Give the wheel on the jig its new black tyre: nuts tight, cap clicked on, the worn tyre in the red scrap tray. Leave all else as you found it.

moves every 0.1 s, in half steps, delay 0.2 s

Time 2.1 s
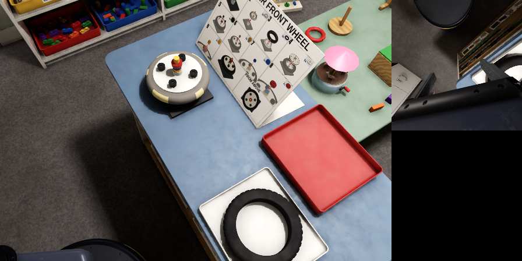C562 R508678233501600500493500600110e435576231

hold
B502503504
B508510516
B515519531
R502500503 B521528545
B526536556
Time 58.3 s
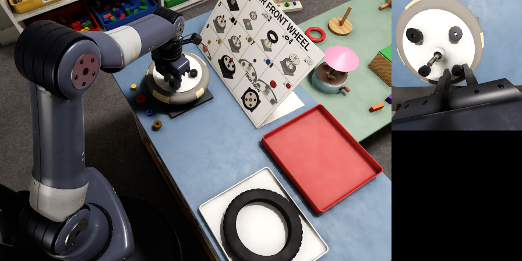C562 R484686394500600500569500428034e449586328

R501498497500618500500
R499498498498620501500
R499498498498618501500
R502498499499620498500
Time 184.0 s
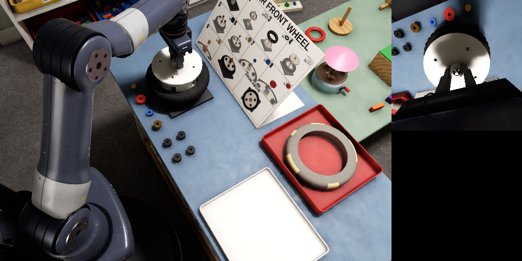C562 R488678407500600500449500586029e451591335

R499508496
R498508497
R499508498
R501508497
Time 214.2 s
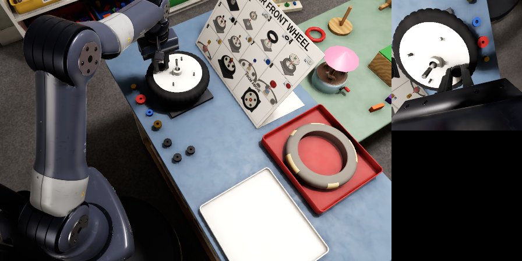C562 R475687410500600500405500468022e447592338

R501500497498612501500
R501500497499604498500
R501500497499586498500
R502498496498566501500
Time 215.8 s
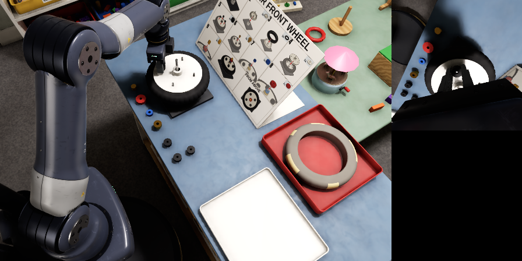C562 R475687410500600501513499599022e447592338

hold
hold
hold
hold
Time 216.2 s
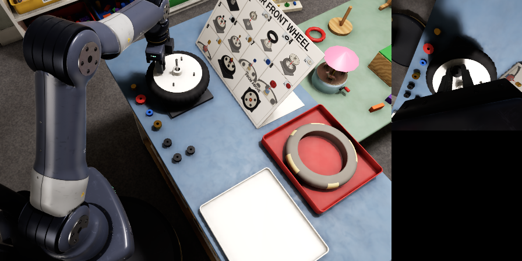C562 R475687410500600501515500599022e447592338

R502498499502498499517
R502496499
R502486499
R501474497502498499510
R501458490500496500500
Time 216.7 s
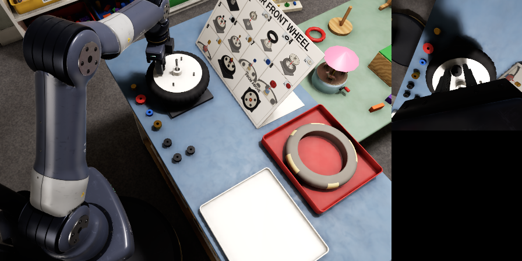C562 R475687410500600501515499599035e447592338

R502452477500494500500
R504472452500486500500
R508496425500476500500
R511514404500468500500
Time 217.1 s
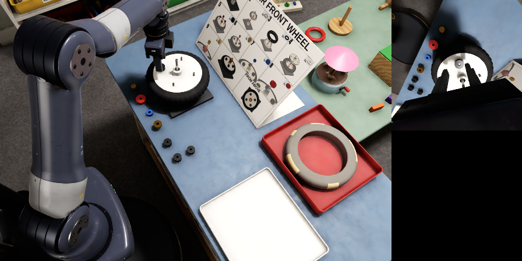C562 R475678407500600501511499599041e446589334

R513526396500464500500
R512534394500462500500
R511536397500462500500
R511540397499460498500
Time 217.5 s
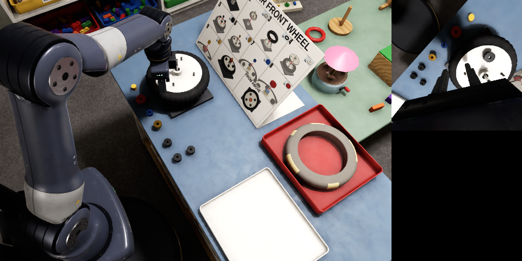C562 R478683386500600501487499599041e444582322

R512542399499462498500
R513544403500464500500
R510544410500468500500
R507542438500480500500
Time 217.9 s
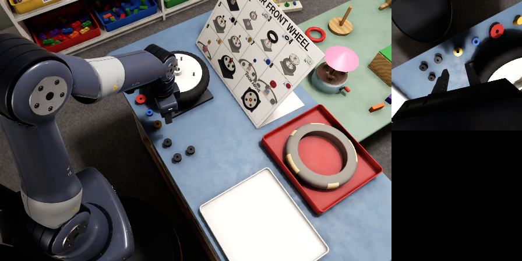C562 R480692365500600501459499591041e444578312

R504540466499492498500
R501530487499498498500
R499516496
R501506497
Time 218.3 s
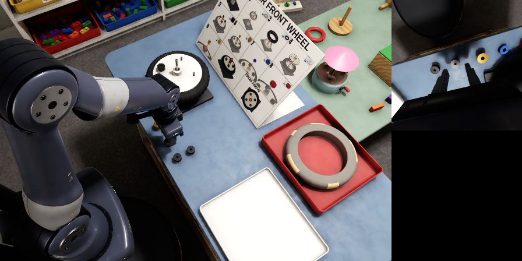C562 R482701353500600501448499585041e446578310

hold
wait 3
R500500500
R501500502
hold
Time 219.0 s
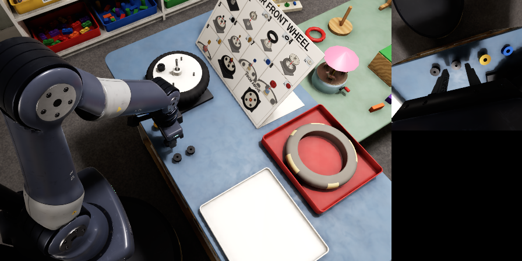C562 R482702353501600501448500585041e447578311

R500498500
R499498498
hold
R499500498
R498506497498500501500
R494512494
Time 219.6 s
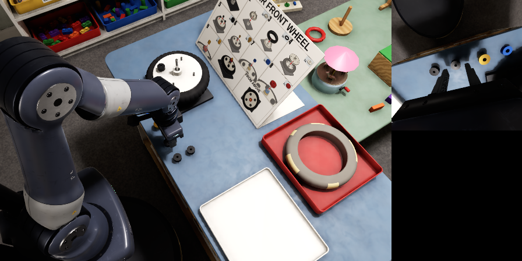C562 R482702353501600501448500585041e447578311

R494518494498502501500
R494520494
R498520497
R499514498
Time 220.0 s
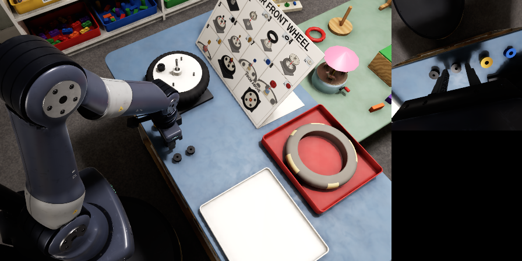C562 R481706353500600500449500586041e448579313

hold
hold
R499500498500500500460
hold
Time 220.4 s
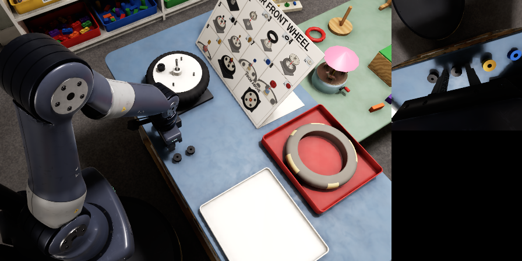C562 R481708353500600500449500586041e450580315

hold
hold
hold
hold
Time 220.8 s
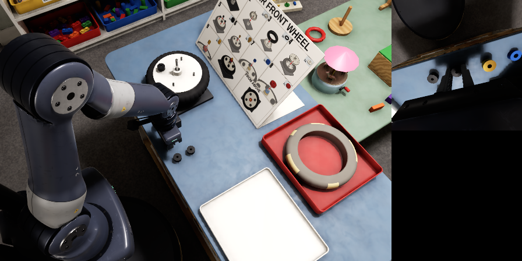C562 R480708353500600499449500586023e450580315

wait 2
R502484499
R502470503502494499500
R507456517503472501500
R514450532501448502500
R518454541500428500500
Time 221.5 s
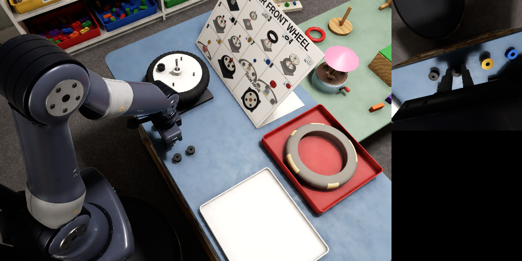C562 R481705353500600500447500585023e448579313

R518462546500414500500
R520466549500406500500
R521468551501406502500
R520470549501406502500
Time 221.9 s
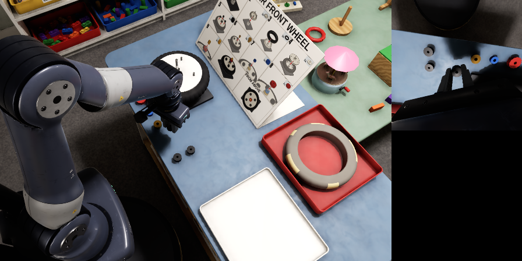C562 R483696360500600500417500556023e447578312

R521468551502406499500
R521468551502404499500
R520470552503406501500
R520472552501406502500
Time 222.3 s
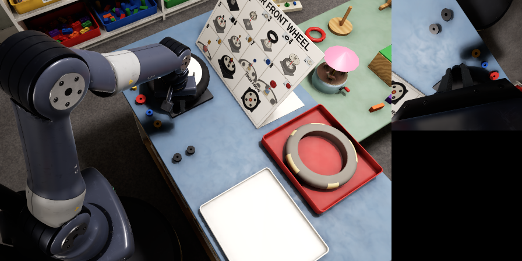C562 R489689373500600500402500481023e449581317

R521472551502404499500
R521472551502406499500
R521472551503406501500
R521474551501408502500
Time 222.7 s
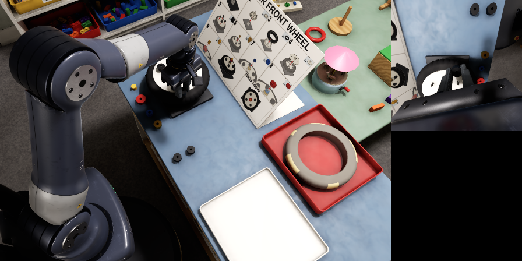C562 R493683384500600500438500421023e451584322

R521474553503410501500
R521478553502424499500
R520486549502442499500
R514500536500466500500
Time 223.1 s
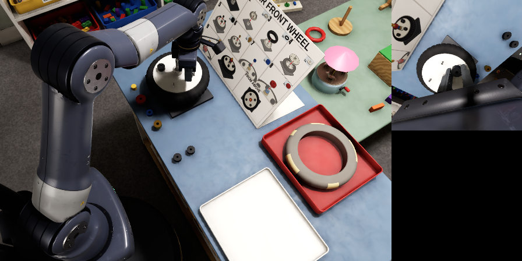C562 R498677396499600500503500400023e455589329

R508510519
R503510505502498499500
hold
R499498496
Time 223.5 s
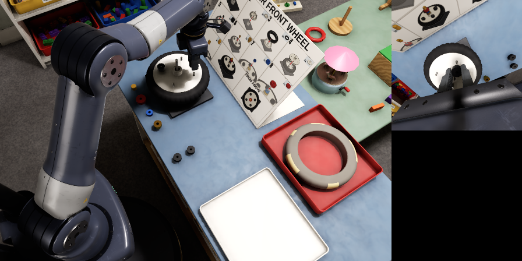C562 R501676404500600499530499405023e457594335

hold
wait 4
R499498496
hold
hold
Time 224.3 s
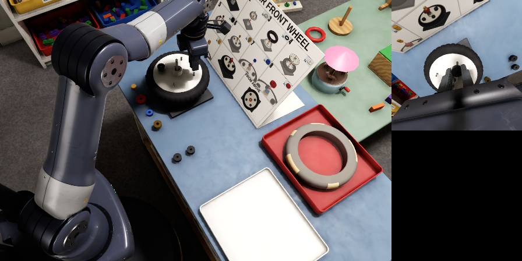C562 R501677404500600500530500405023e457594335

hold
R501500497
R499504496
R501508494
R501508497
R501510497
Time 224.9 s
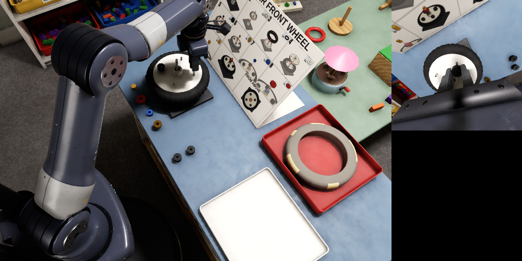C562 R501677404500600500530500405023e457594335

R499510498
R499510498
R499508498
R501508497
